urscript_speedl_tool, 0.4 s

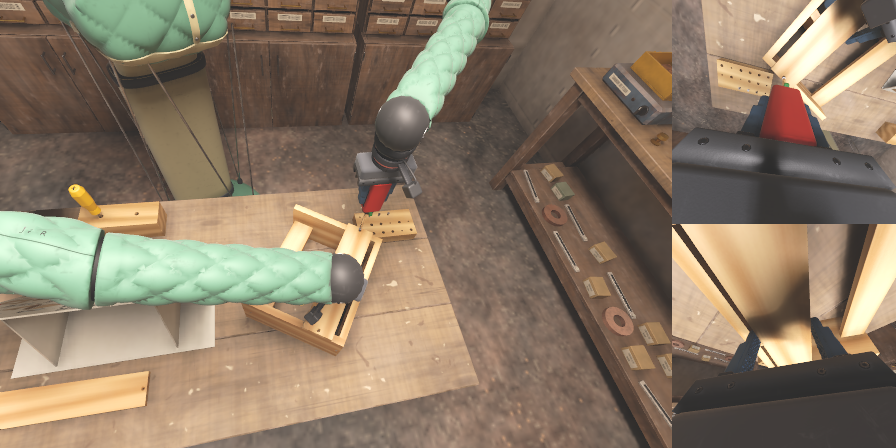R 101 722 275, 13 94 33, -93 0 37, 69. L 158 571 421, 0 100 1, -98 0 -20, 42. Base. Camera 868, 11 85 51, 99 -13 0

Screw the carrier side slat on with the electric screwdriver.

speedl(in_tool([0.000, 0.000, 0.000, 0.00, 0.00, 0.00]), a=5) # right
rq_move(118) # right
speedl(in_tool([0.000, -0.001, 0.004, 0.00, 0.00, 0.00]), a=5) # left
rq_move(181) # left
set_base([0.000, 0.000, 0.000])
